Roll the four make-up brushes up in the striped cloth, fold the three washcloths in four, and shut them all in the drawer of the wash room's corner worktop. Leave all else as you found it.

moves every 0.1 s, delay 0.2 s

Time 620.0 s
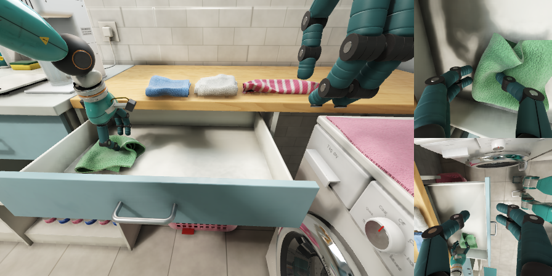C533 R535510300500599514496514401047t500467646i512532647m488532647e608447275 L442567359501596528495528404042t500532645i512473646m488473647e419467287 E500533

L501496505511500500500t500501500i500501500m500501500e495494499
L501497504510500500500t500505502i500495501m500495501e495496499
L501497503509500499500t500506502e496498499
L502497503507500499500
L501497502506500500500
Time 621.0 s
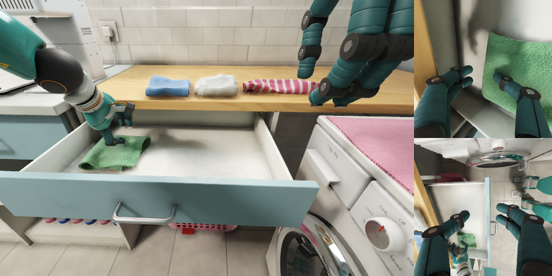C533 R535510300500599514496514401047t500467646i512532647m488532647e608447275 L444563364503583556496556417036t500527645i512474647m488474647e414462285 E500533

hold
hold
hold
L500499499t500508500i500491500m500491500
L501498497t500516500i500484500m500484500
L504494494501500500500
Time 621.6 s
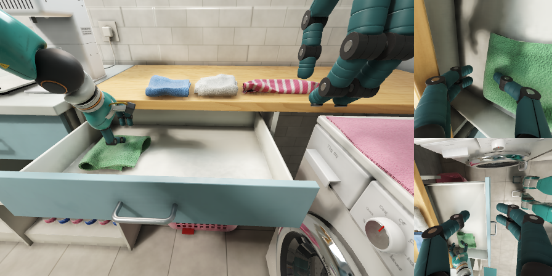C533 R535510300500599514496514401047t500467646i512532647m488532647e608447275 L444563364503583556496556418036t500527645i512474647m488474647e414463285 E500533

L506490491502500500500
L508486489503500500500
L511483488503500500500
L516479490503500500500
L520476493
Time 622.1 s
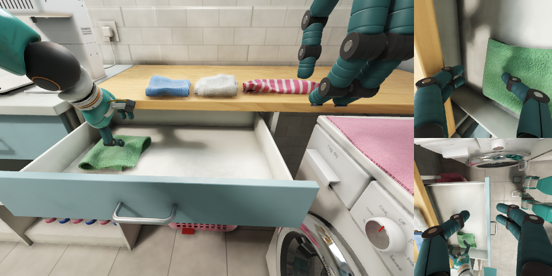C533 R535510300500599514496514401047t500467646i512532647m488532647e608447275 L446559360503581559496559419067t500543645i512459647m488459647e411460283 E500533

L524474496502500500500
L526474498503500500500
L527475501503500500500
L527475505503500499500
L527478510503500499500
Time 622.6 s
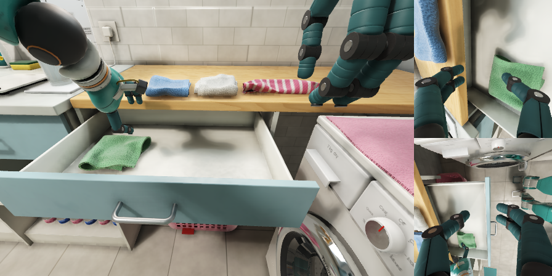C533 R535510300500599514496514401047t500467646i512532647m488532647e608447275 L458546357503578563496563422068t500543645i512458646m488458647e411453283 E500533

L527480515503500500500
L523485517
L519489519501500500500
L513496520
L507502520499500500500
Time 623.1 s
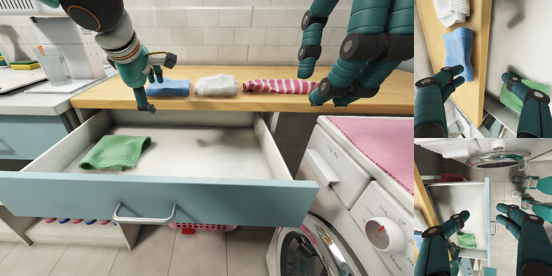C533 R535510300500599514496514401047t500467646i512532647m488532647e608447275 L472534363503575567496567425068t500543645i512458646m488458647e420449286 E500533

L504505517
L502505514499500500500
L501503509
L500501505
hold
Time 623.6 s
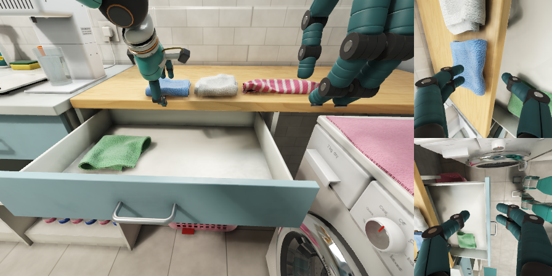C533 R535510300500599514496514401047t500467646i512532647m488532647e608447275 L476535373503576565496566425068t500543645i512458646m488458647e429453289 E500533

hold
L500500500
hold
Lt500504500i500496500m500496500
L500501501
L499503501t500503500
L498507502
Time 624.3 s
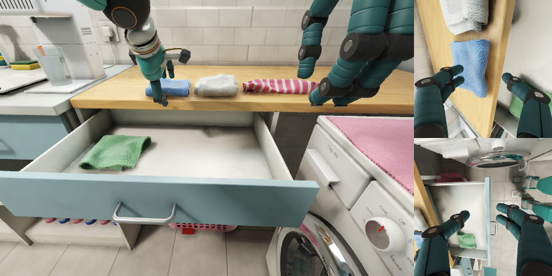C533 R535510300500599514496514401047t500467646i512532647m488532647e608447275 L476535374503575566496566425071t500545645i512457647m488457647e429453289 E500533

L496509503
L496511503
L496511503
L497510503
L499509502
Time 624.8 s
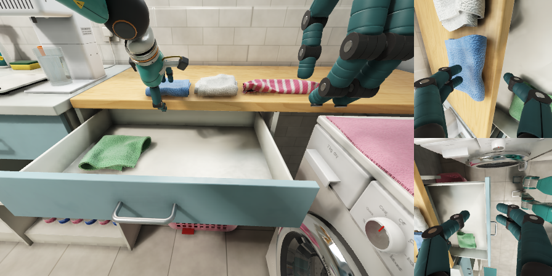C533 R535510300500599514496514401047t500467646i512532647m488532647e608447275 L475539375503576565497566425075t500547645i512455646m488455647e430456289 E500533

L499507501
L500506501
L500505501
L500505500
L500504500
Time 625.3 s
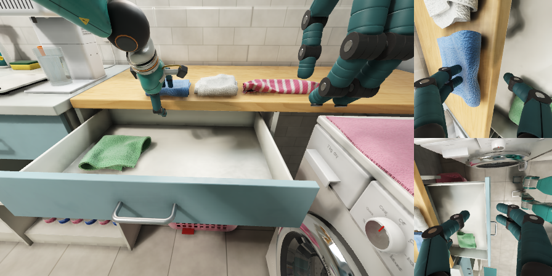C533 R535510300500599514496514401047t500467646i512532647m488532647e608447275 L474544376503575566496566425075t500547645i512455646m488455647e431460290 E500533

hold
hold
L500501500499500500500
hold
hold
